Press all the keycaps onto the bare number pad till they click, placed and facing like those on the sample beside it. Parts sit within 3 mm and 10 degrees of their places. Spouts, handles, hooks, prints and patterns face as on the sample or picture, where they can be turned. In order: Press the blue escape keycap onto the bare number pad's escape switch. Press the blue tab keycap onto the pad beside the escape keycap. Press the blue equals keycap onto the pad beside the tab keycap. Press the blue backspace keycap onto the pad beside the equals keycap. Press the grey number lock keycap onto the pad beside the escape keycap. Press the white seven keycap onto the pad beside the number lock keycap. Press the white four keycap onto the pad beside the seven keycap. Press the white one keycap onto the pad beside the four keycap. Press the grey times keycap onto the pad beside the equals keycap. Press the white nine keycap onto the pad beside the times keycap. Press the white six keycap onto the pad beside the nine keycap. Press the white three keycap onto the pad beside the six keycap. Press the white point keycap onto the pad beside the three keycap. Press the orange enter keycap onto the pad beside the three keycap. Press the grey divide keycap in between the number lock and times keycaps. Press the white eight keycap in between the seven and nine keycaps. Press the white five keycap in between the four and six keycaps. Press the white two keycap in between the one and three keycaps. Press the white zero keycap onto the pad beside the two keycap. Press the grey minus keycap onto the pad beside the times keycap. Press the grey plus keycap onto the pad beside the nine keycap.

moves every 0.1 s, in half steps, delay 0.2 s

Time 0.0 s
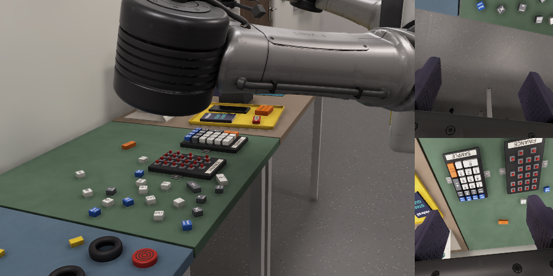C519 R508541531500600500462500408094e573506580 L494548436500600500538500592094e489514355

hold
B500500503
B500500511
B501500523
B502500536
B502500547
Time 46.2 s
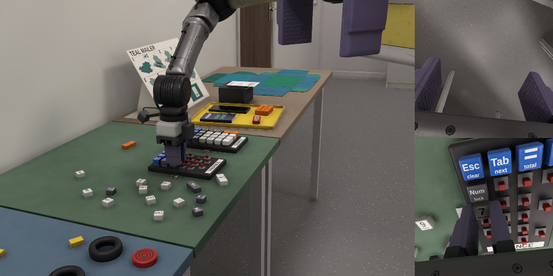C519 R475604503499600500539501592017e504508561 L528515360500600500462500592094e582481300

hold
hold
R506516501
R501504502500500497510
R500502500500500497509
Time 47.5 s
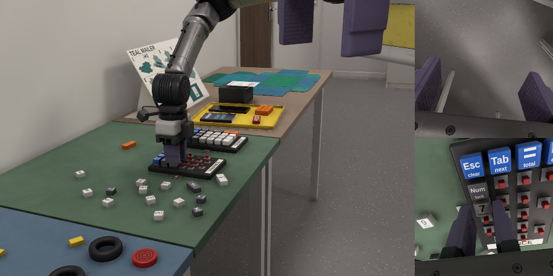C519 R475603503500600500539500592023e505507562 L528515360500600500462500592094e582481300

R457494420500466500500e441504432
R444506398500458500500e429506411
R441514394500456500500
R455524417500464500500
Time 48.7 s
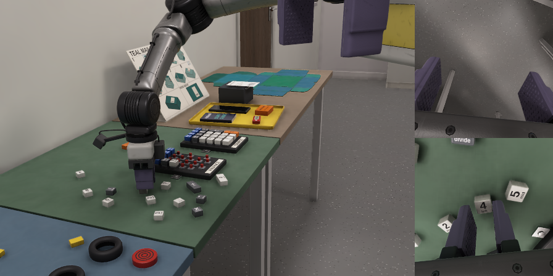C519 R460607476500600500499500600023e487513536 L528515360500600500462500592094e582481300

hold
R498504501
R497500500
hold
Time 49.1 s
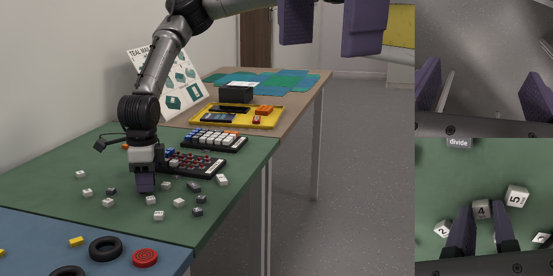C519 R460609476500600500498500600023e487514536 L528515360500600500462500592094e582481300

hold
R500498500
R500484500500500500493
R501466502
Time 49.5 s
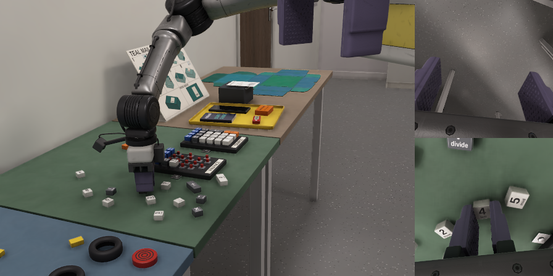C519 R459609476500600500498500600017e487514536 L528515360500600500462500592094e582481300

R507448510500504500500
R518442522500510500500
R542458548500522500500e530472559
R564482575500536500500e548482577
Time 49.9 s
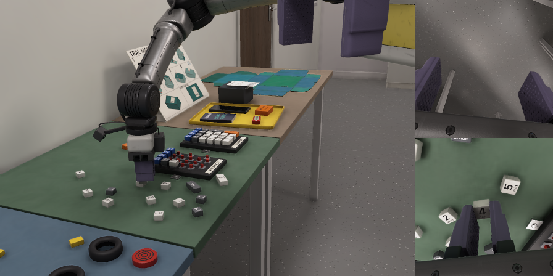C519 R460601477500600500500500600017e488511539 L528515360500600500462500592094e582481300

R578502592500544500500e563488591
R578508592500544500500
R561510572500534497500
R540506545500522497500
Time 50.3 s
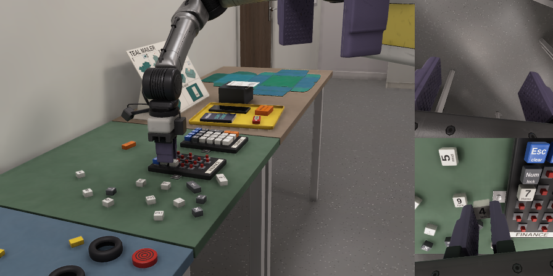C519 R473597493499600500526500597017e497506554 L528516360500600500462500592094e582481300

R518506519500510500500
hold
hold
hold
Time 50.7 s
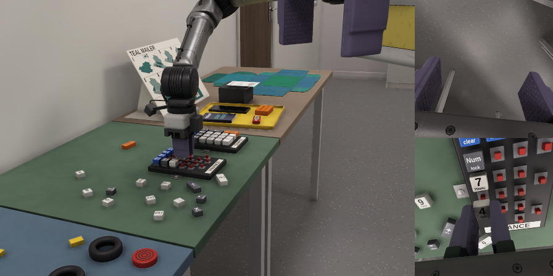C519 R481599501499600500539500592017e506506563 L528515360500600500462500592094e582482300

R498510501
R500520500
R500524500
R502522499
R504516499
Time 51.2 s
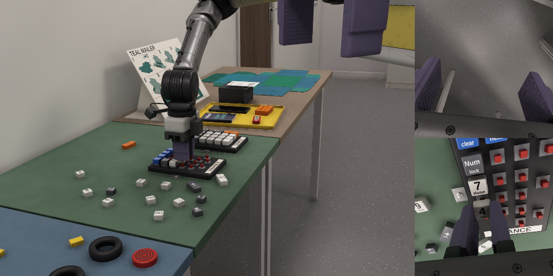C519 R481601501500600500539500592017e506507563 L528515360500600500462500592094e582482300

R507514500
R507522500
R507532500
R510532500
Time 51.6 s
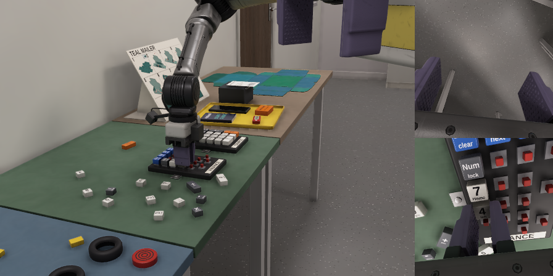C519 R481604501499600500539501592017e505508562 L528515360500600500462500592094e582482300

hold
hold
R506516501
R501504502499502496510
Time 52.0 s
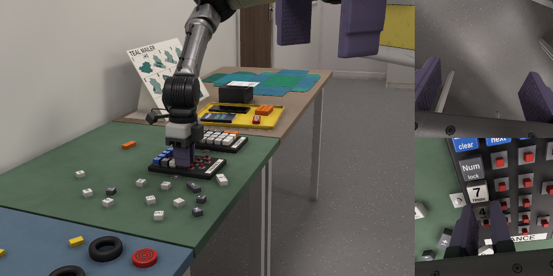C519 R481604501498600500539501592017e505509561 L527516361500600500462500592094e582482300

R498502501500502497509
hold
hold
hold
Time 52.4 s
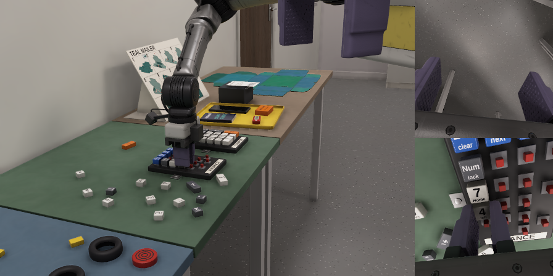C519 R481604501499600500539500592017e505509562 L528516360500600500462500592094e582482300

hold
R501500502
R501490502
R502478499
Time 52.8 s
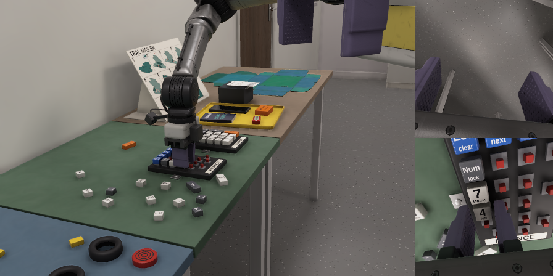C519 R480604501500600500539500592026e504509561 L528515360500600500462500592094e582482300

R499470491500504500500
R495468479500512500500
R490476448500532500500e472498471
R484484416500552500500e449506443
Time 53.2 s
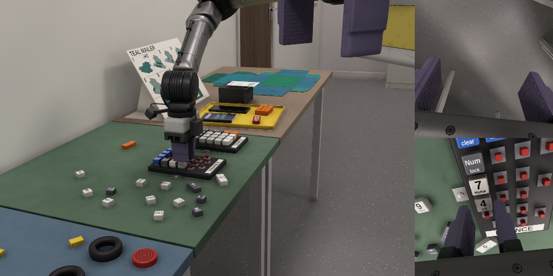C519 R481600500500600500541500591026e505507563 L528515360500600500462500592094e582482300

R478494388500568500500e434516419
R476500374500576500500e433526403
R478504370500582500500e438530397
R478508370498582501500e447534392
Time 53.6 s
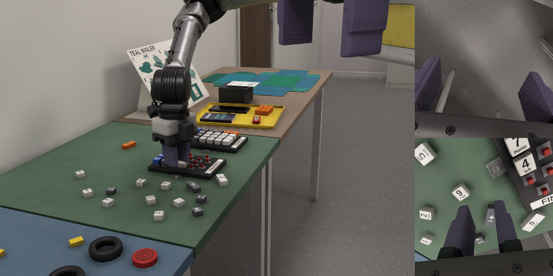C519 R477597485500600500568500573026e497508552 L528515360500600500462500592094e582481300

R479514375498580501500e457536393
R482518385500572500500e468538397
R487526413500554500500e481534418
R490530445498536501500
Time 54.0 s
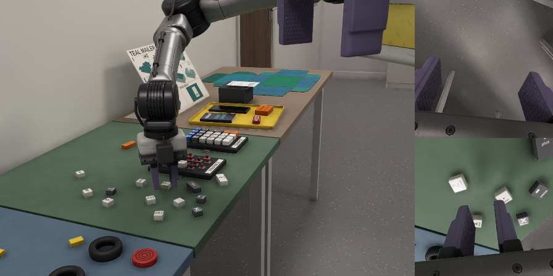C519 R472599456500600500598500518026e485515530 L528515360500600500462500592094e582481300

R495532476498518501500
R498528494
R500518503500500500500
hold
